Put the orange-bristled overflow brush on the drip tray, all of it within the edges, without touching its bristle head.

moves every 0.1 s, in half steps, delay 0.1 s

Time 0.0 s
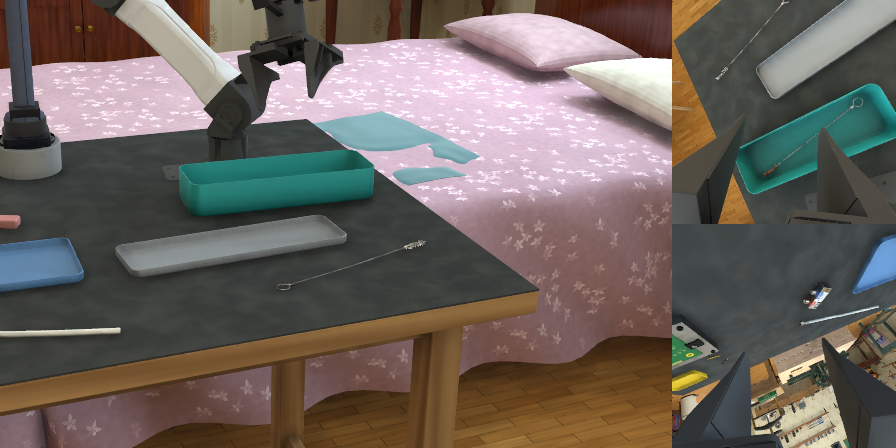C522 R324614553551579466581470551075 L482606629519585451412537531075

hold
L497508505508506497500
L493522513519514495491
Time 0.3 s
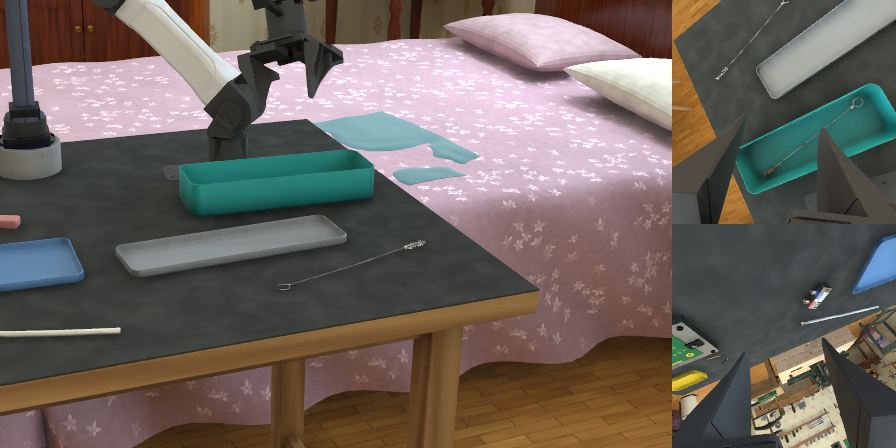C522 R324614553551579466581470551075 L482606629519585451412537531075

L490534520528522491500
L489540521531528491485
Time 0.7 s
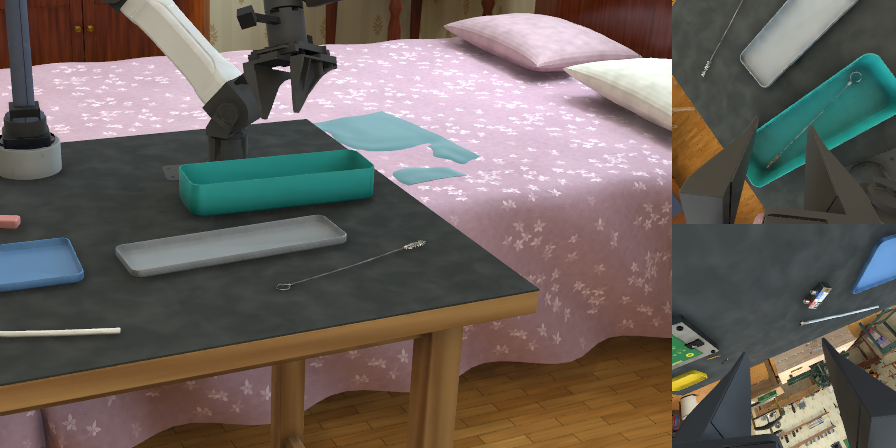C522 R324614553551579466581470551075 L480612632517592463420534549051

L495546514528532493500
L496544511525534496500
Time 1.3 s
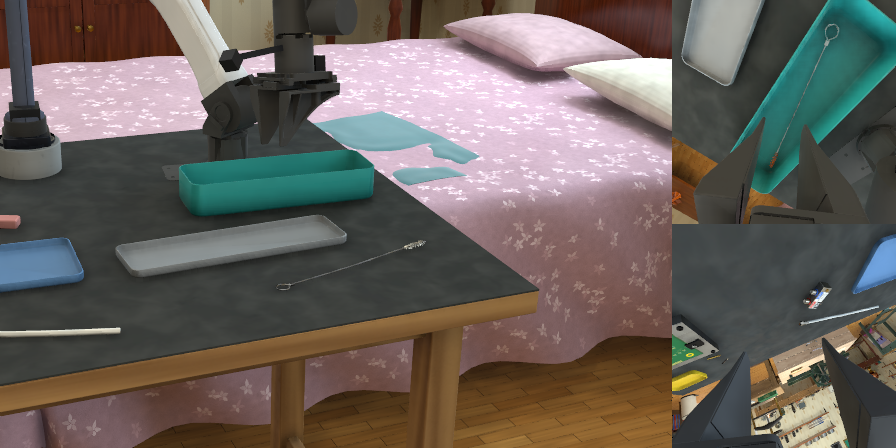C522 R324614553551579466581470551075 L478623635509599486438517576038

L496518508528514513500
hold
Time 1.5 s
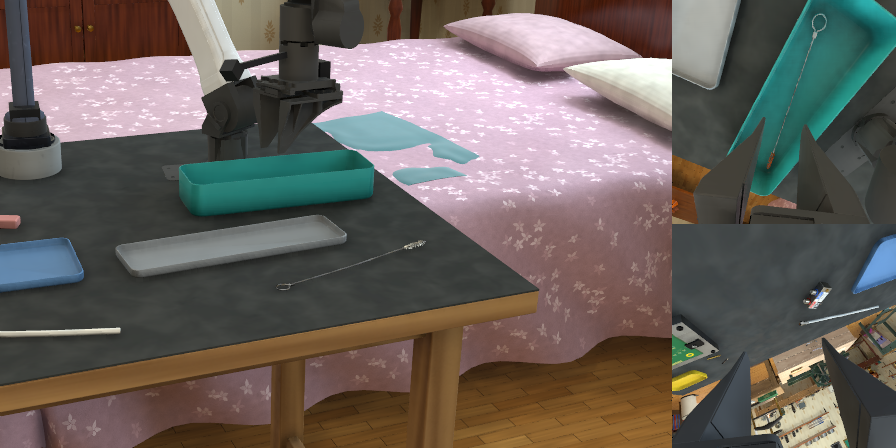C522 R324614553551579466581470551075 L478625636503600496442505581038

L500502503
L500500503
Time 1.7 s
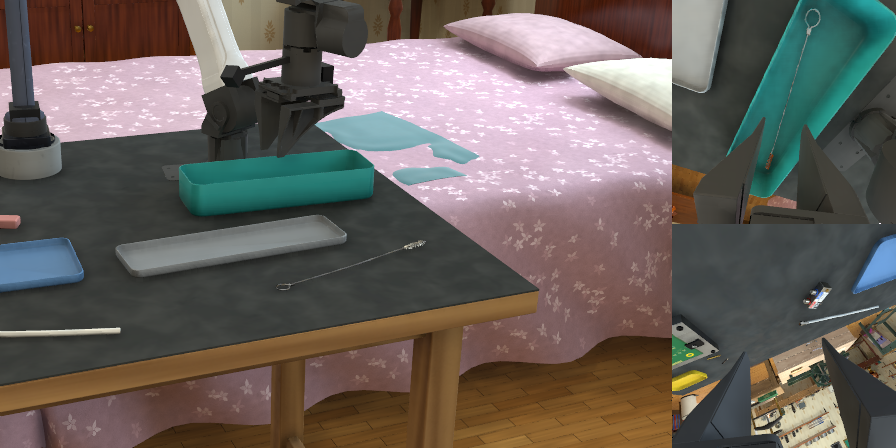C522 R324614553551579466581470551075 L478626636501600500443501582038

L500500503501502502497
L501514504502502499496
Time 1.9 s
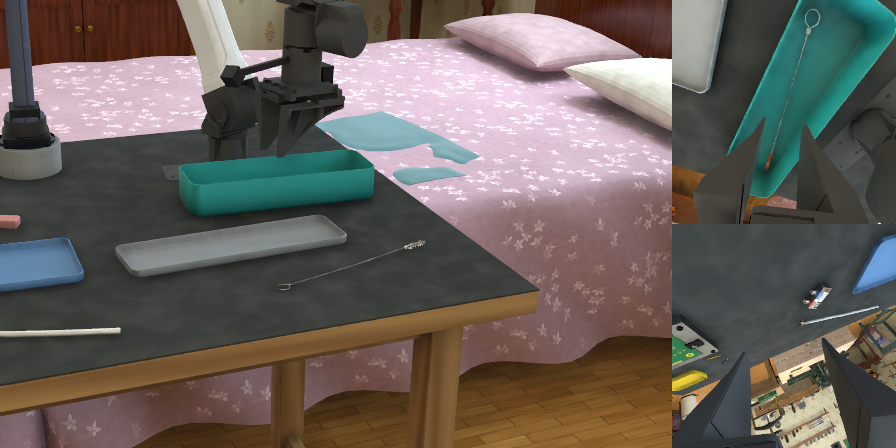C522 R324614553551579466581470551075 L478626637501600500443501582036

L503536508505506496497
L503554510505508493500
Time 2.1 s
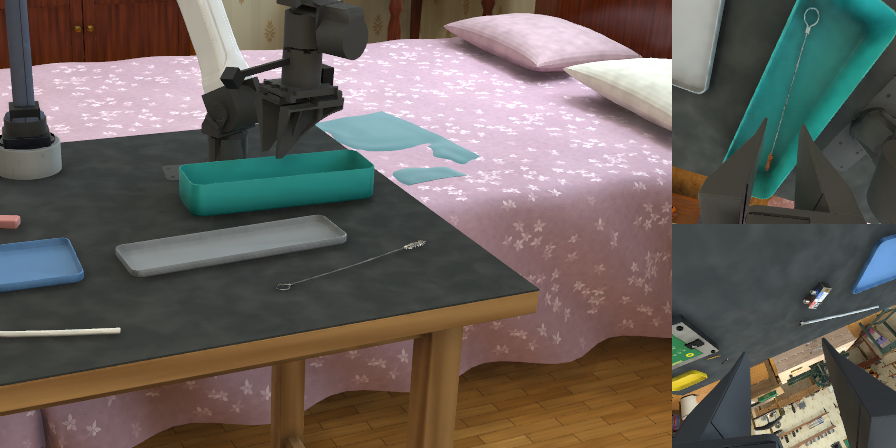C522 R324614553551579466581470551075 L478627637501600500444500583032

L503562510505508493497
L503558508503506495500
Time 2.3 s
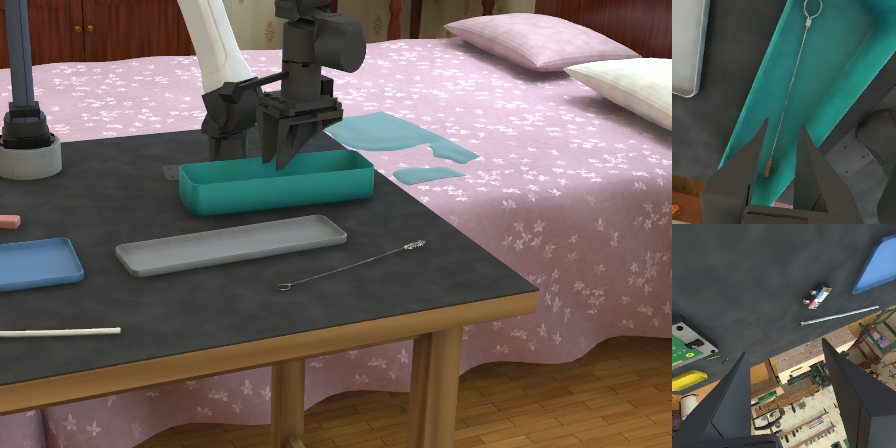C522 R324614553551579466581470551075 L478633638503600502446500584029

L504552505503504498497
L502542503
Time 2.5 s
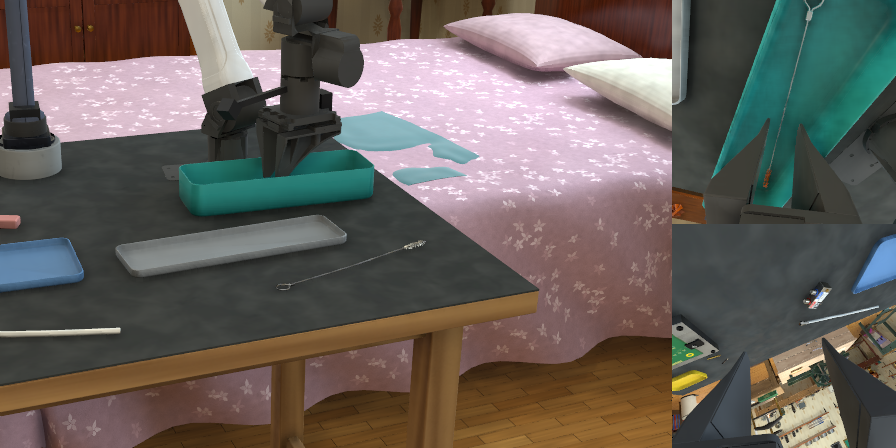C522 R324614553551579466581470551075 L478638638504600503447500585026

L501534502500502500497
L501522502
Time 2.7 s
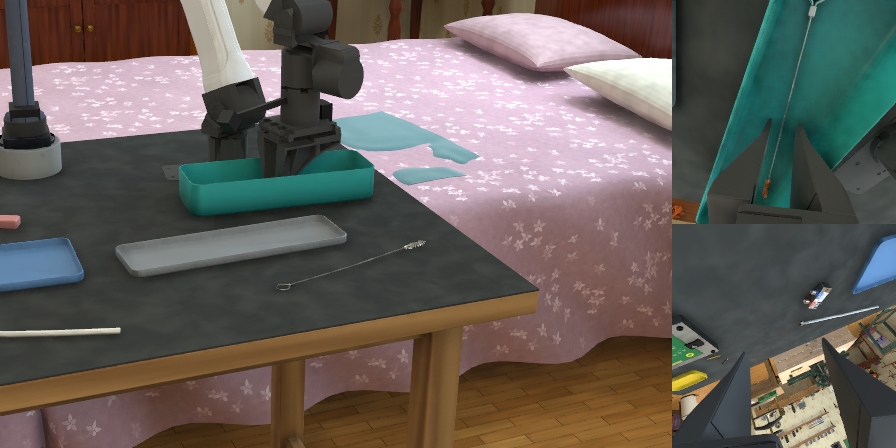C522 R324614553551579466581470551075 L478642639504600503447500585023

L500512500500500500497
hold
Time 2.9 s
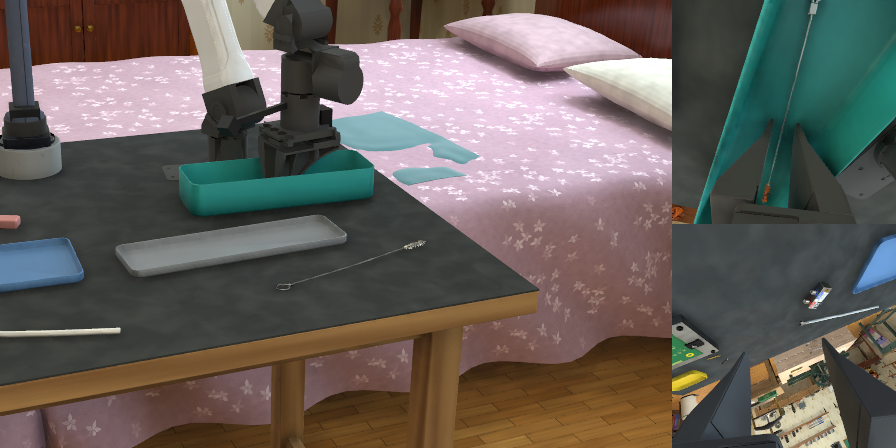C522 R324614553551579466581470551075 L478643639504600503448500585021

L501506502502500499497
hold
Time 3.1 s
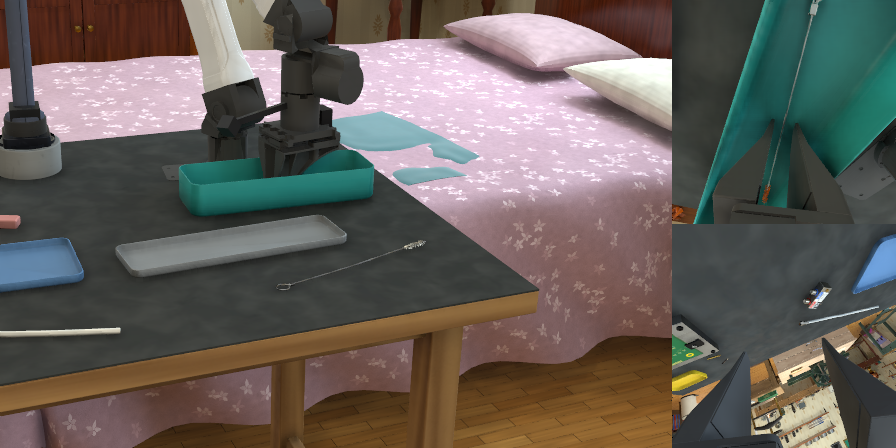C522 R324614553551579466581470551075 L478643639504600503448500585019

L501506502500500497497
hold
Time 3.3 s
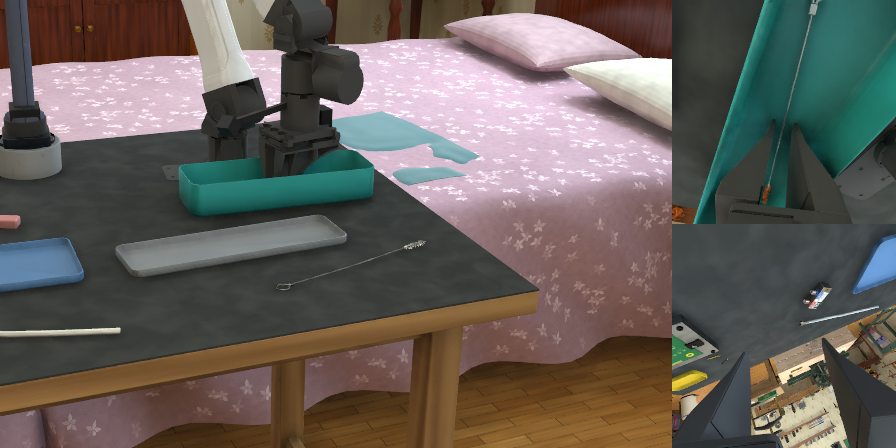C522 R324614553551579466581470551075 L478643639504600503448500585017

L501506502502500499497
hold
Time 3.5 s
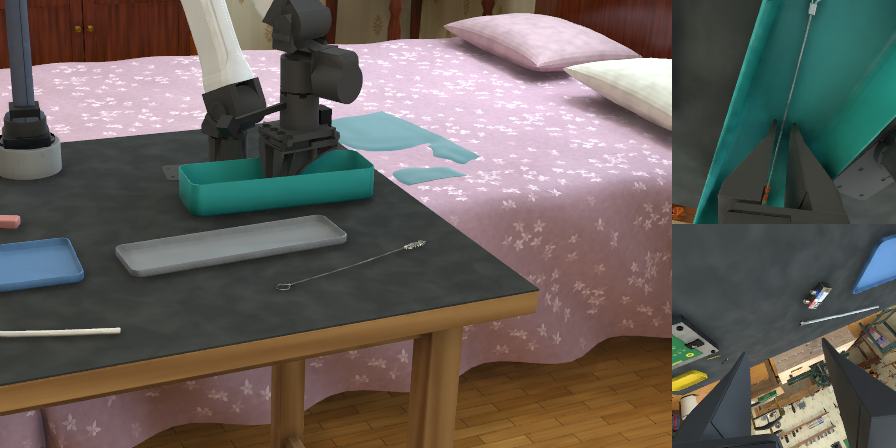C522 R324614553551579466581470551075 L478643639504600503448500585014

L504504499500500497497
hold
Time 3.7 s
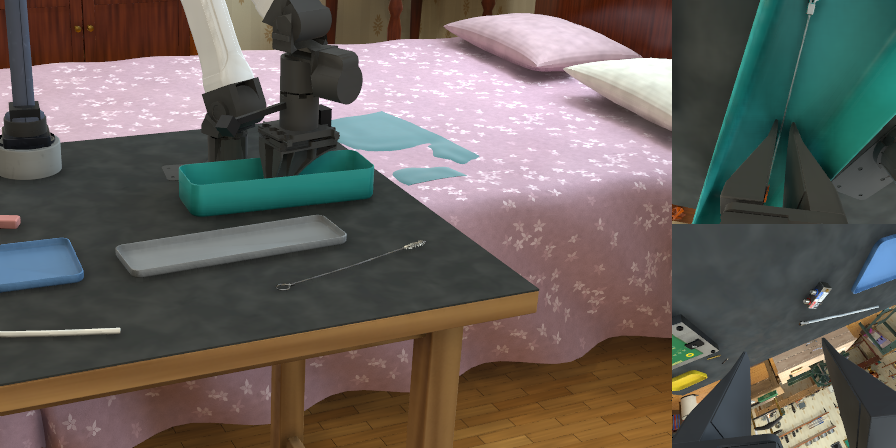C522 R324614553551579466581470551075 L478643639504600503448499585011

L504506499500498497497
hold
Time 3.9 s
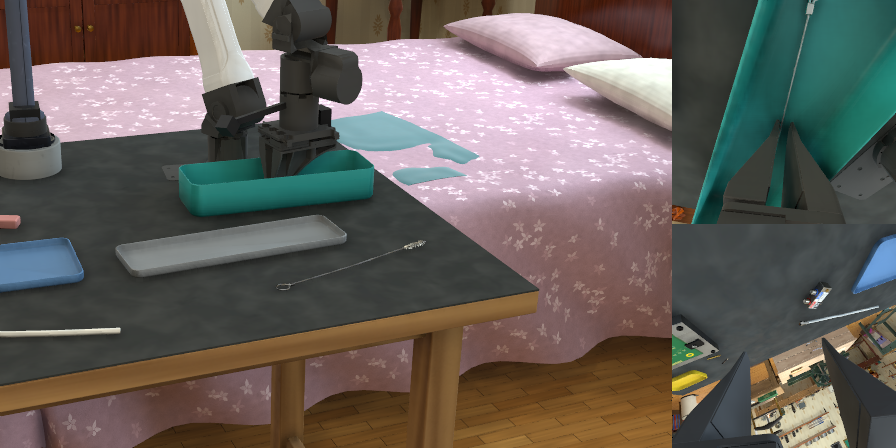C522 R324614553551579466581470551075 L478643639504600503448500586007

L504506499502498499497
hold
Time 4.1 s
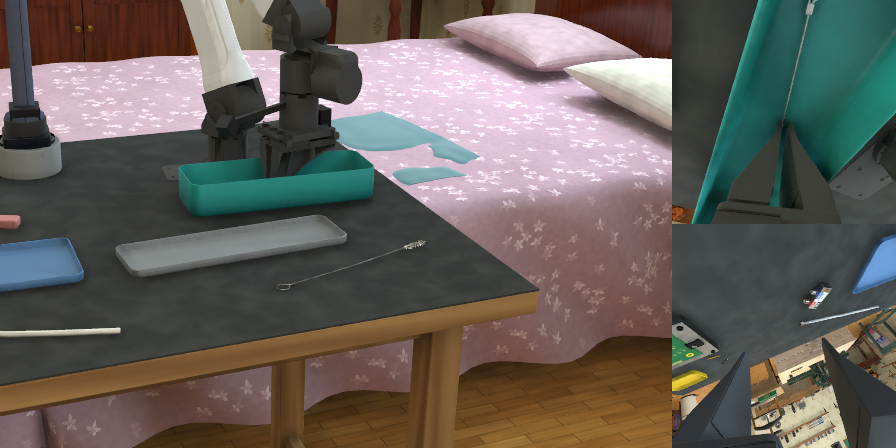C522 R324614553551579466581470551075 L478643639504600503448499585001

L506504501500500497500
hold
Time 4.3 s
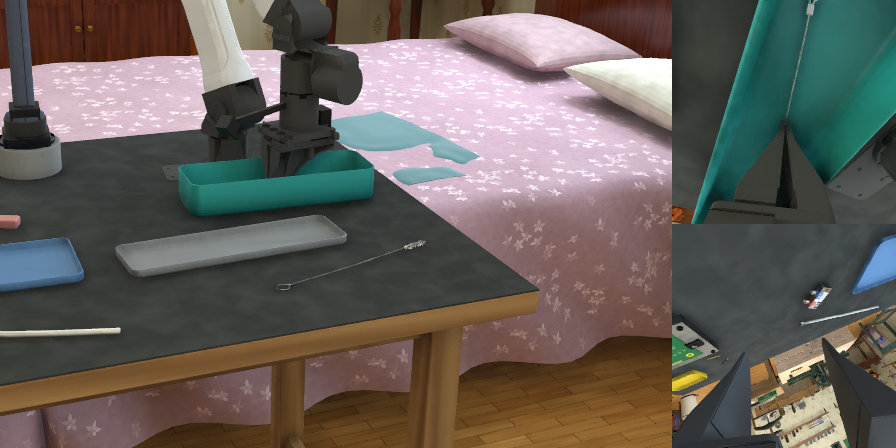C522 R324614553551579466581470551075 L478643639504600503448499585001

hold
L506484501
L506456501
L506422498
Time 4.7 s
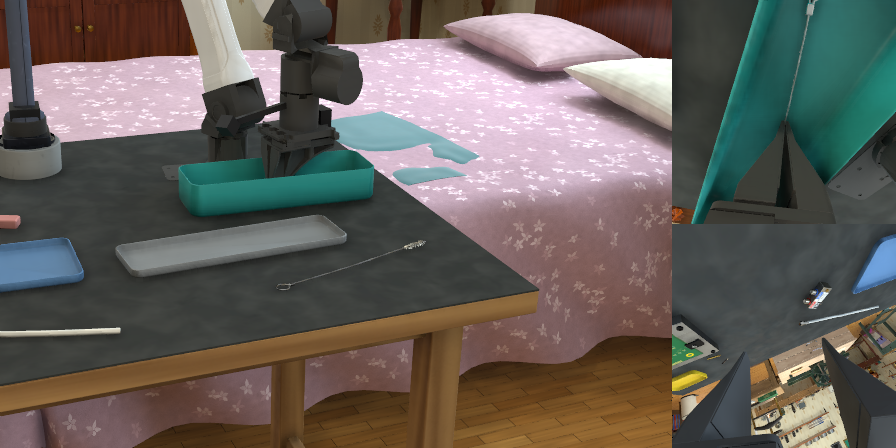C522 R324614553551579466581470551075 L478642639504600503448499585001

L502402493499500498500
L497396477495502497500
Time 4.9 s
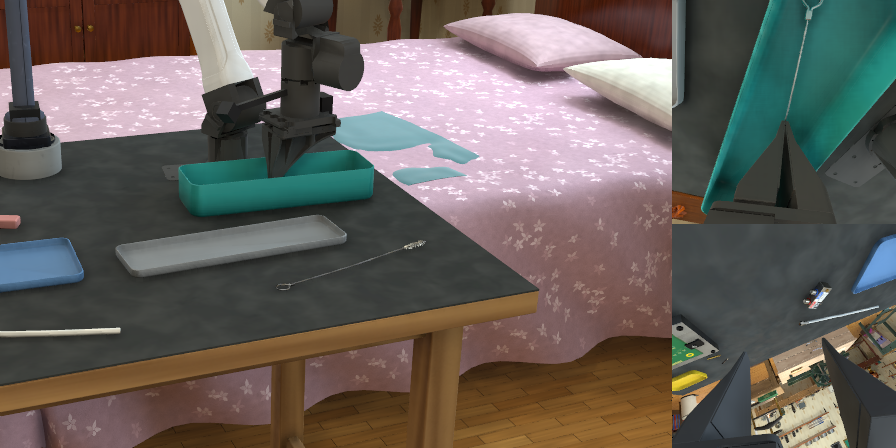C522 R324614553551579466581470551075 L478636638504600503448500585001

L490402455491506495500
L480432426485508494500
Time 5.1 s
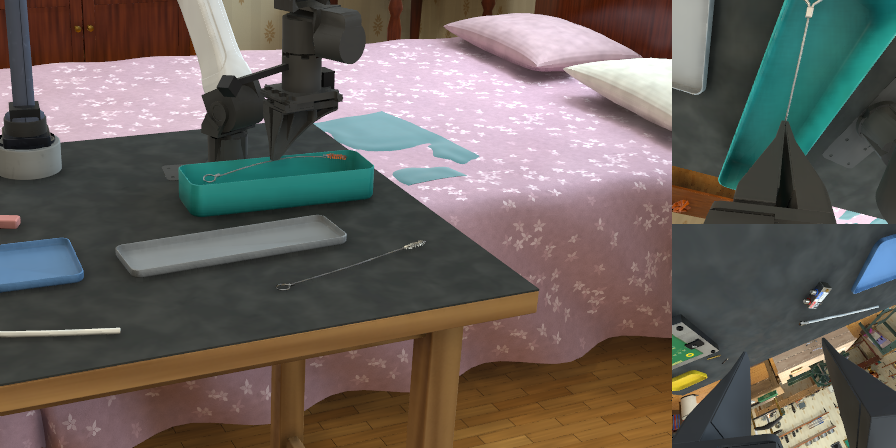C522 R324614553551579466581470551075 L479626636505600501448502586001

L470462404482510494500
L464490389481510492500
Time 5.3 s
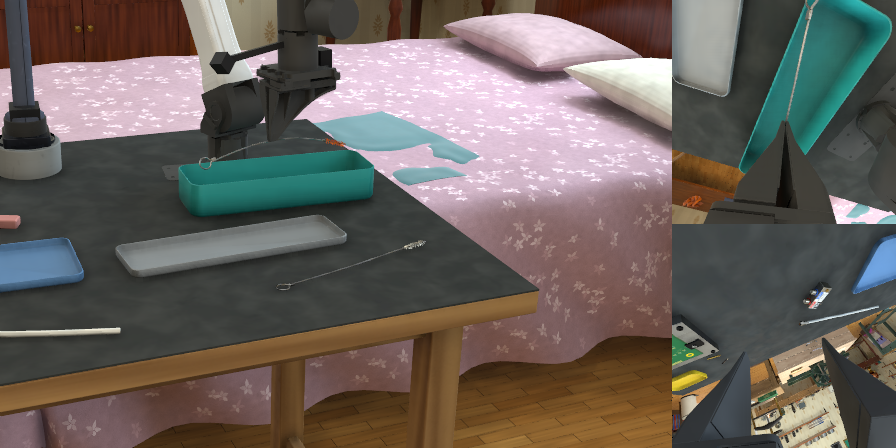C522 R324614553551579466581470551075 L477619630508600497451507587001

L464510383481510492500
L467524386481510489500
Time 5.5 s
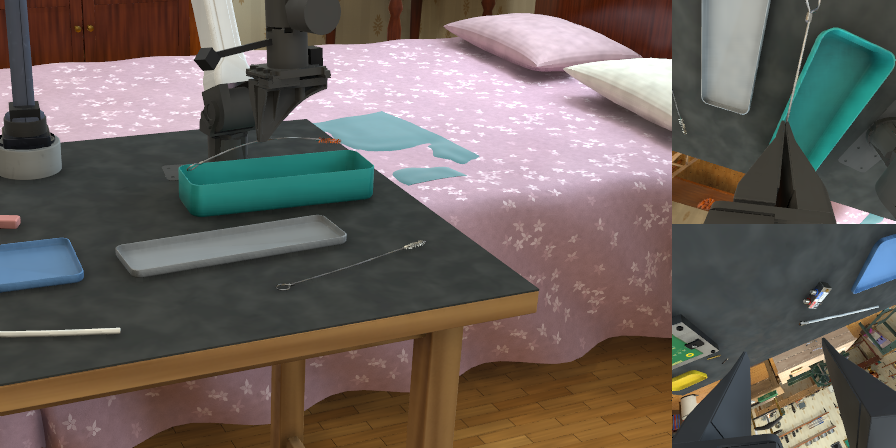C522 R324614553551579466581470551075 L474617620510599490454513588001

L469534389481510489500
L473542404483510491500
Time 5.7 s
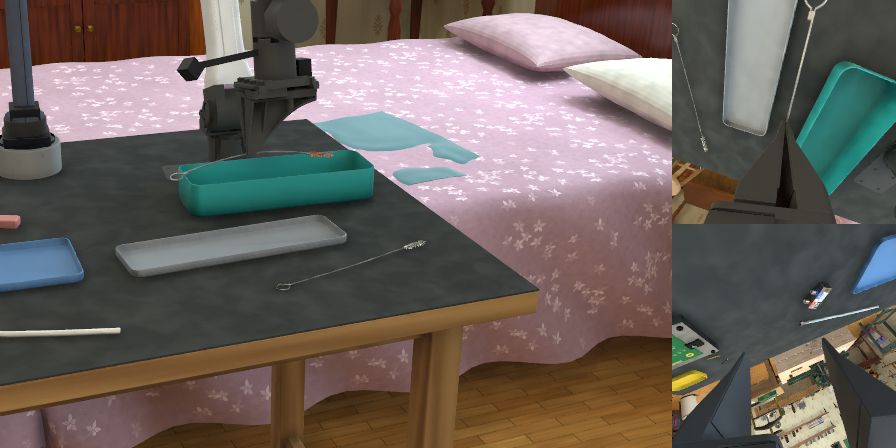C522 R324614553551579466581470551075 L471619609513598484458520588001

L478550420484508492500
L484550441487506493500
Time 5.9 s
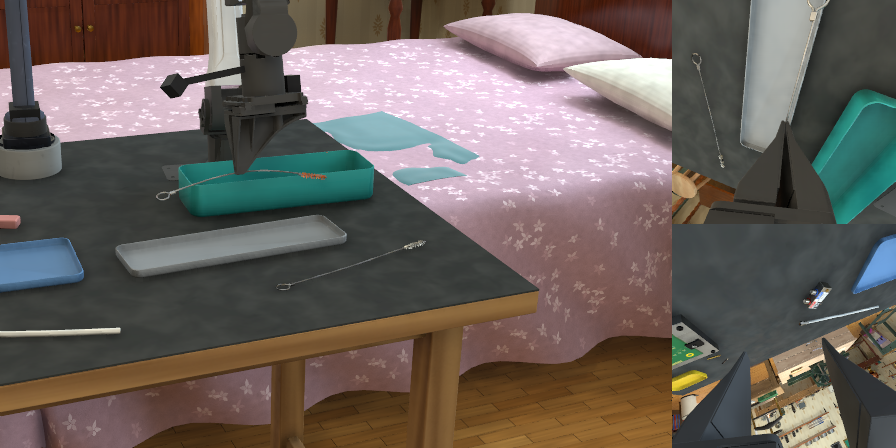C522 R324614553551579466581470551075 L468623600515596478462527588001

L491546459491504495500
L494532477495502497500
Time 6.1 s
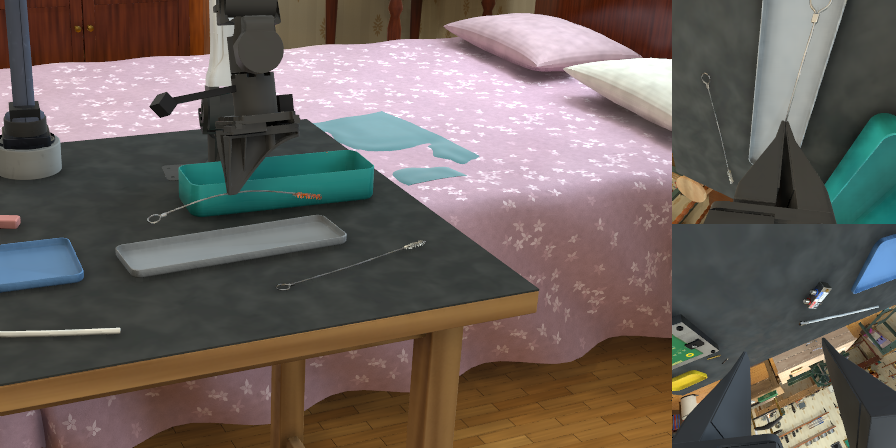C522 R324614553551579466581470551075 L466628594516595473465532588001

hold
hold
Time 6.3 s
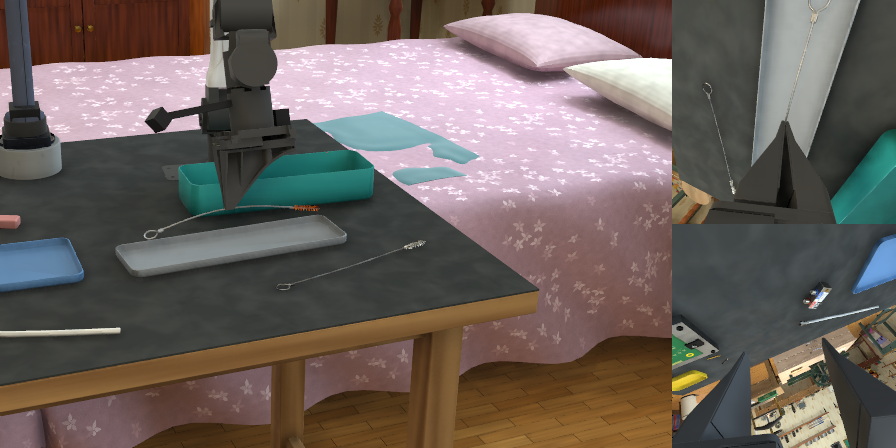C522 R324614553551579466581470551075 L465631591517594471466534588001

hold
hold
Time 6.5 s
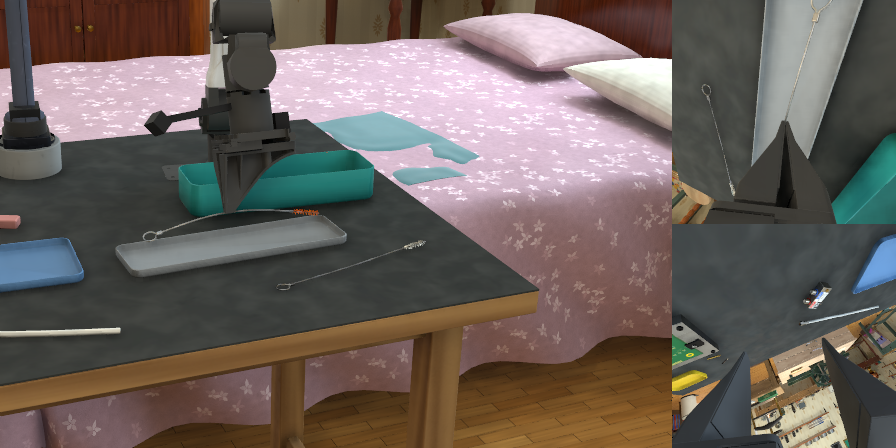C522 R324614553551579466581470551075 L465632591517594470466534588001

hold
hold
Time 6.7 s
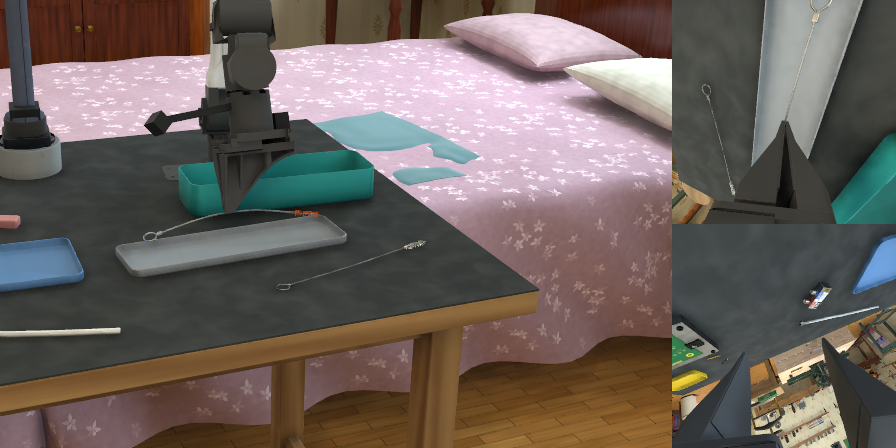C522 R324614553551579466581470551075 L465632591517594470466534588001

L503502498
L502514493498496497500
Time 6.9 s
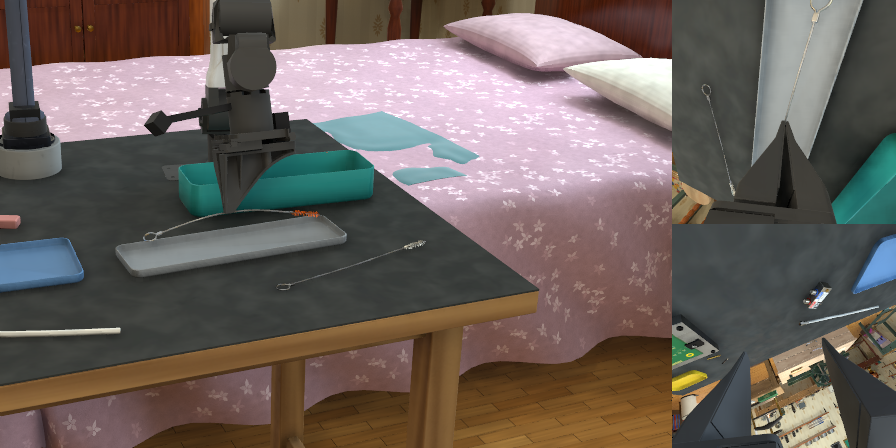C522 R324614553551579466581470551075 L465632591517594470466534588001

L503528490
L503536490496494498500
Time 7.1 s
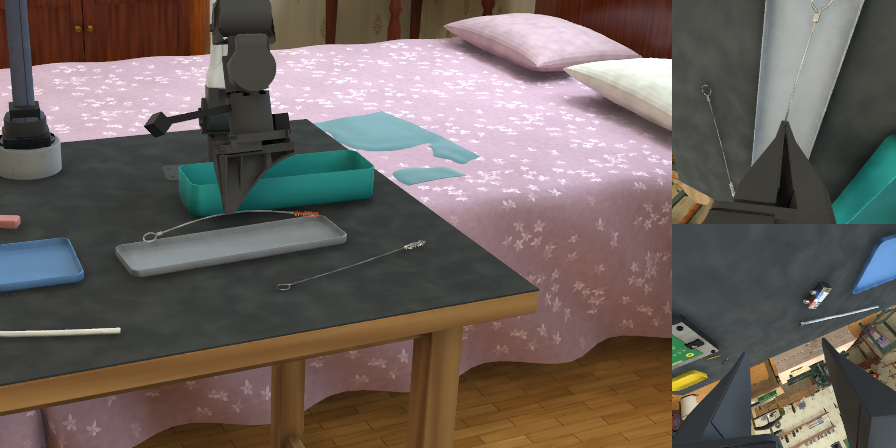C522 R324614553551579466581470551075 L465632591518594470466534588001

L501540492496496498500
L499536493
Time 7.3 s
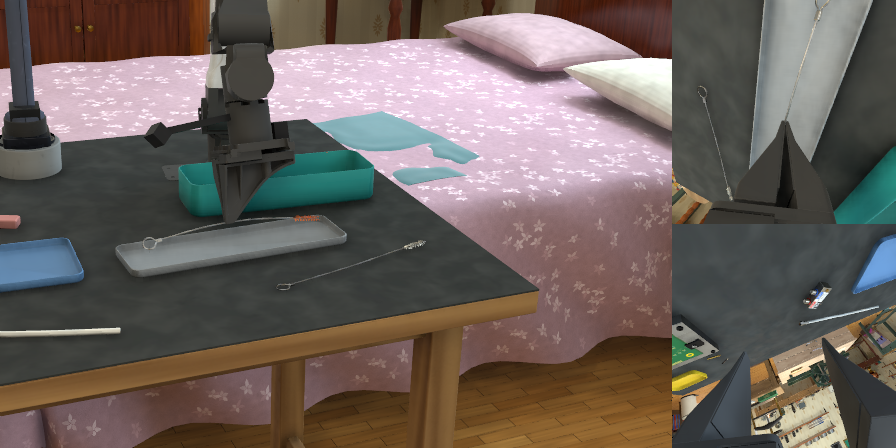C522 R324614553551579466581470551075 L466636590519593470465535587001

L501528494499498498514
L502518496
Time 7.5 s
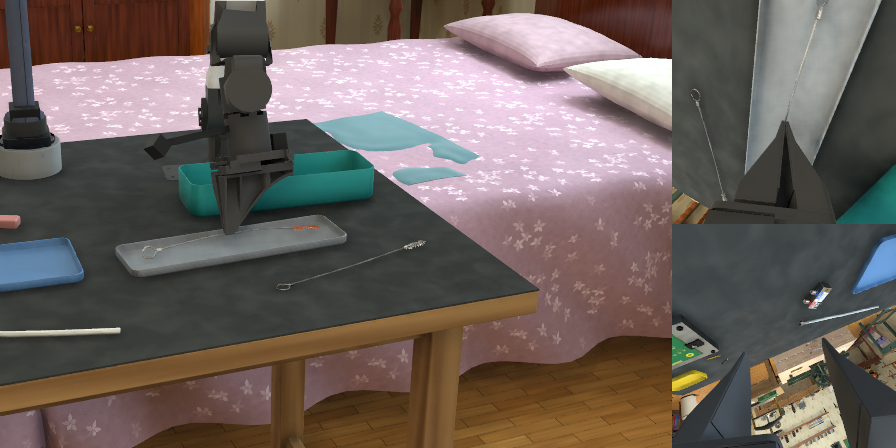C522 R324614553551579466581470551075 L465639589519593469465536586001

L502508499
hold
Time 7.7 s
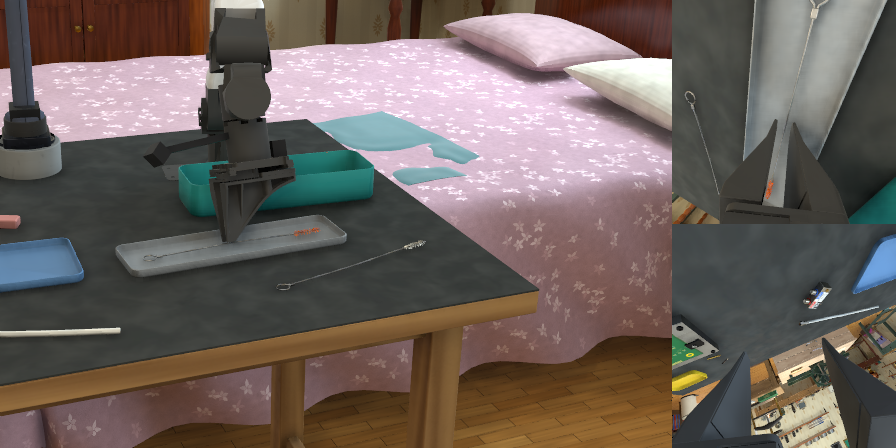C522 R324614553551579466581470551075 L465641589520593469464536586015

hold
hold
L498484504
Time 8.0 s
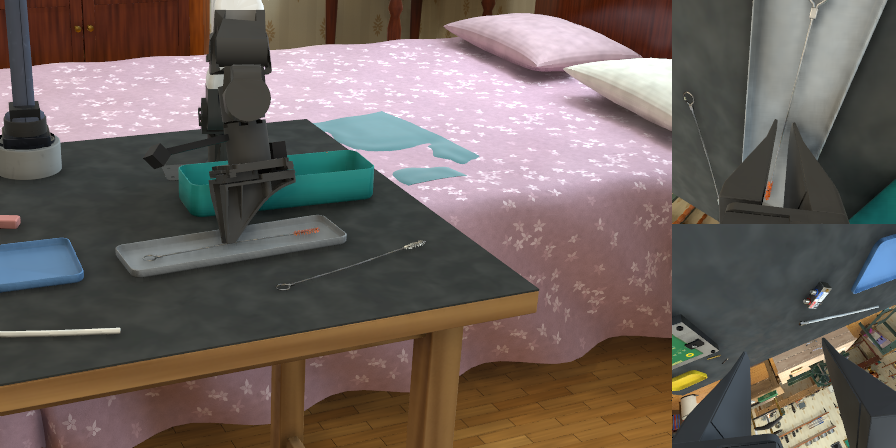C522 R324614553551579466581470551075 L465641589519593469464536586015

L493466511499498498528
L491442517
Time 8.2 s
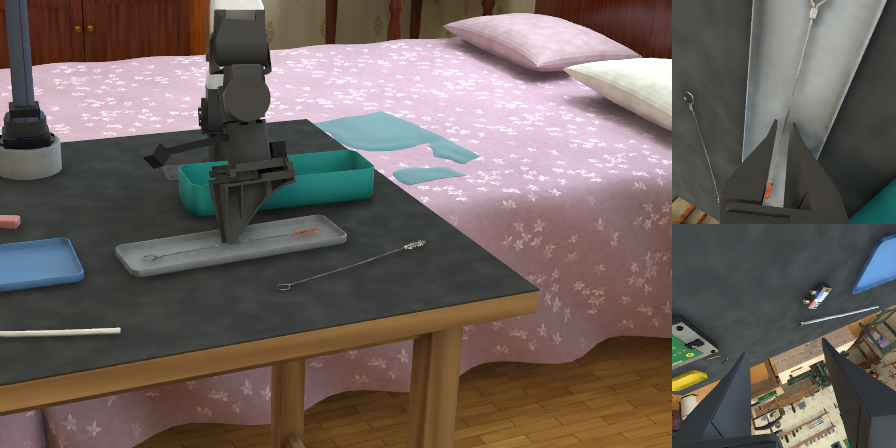C522 R324614553551579466581470551075 L465641589520593469464536586015

L489428521500498500540
L489422521500500500532
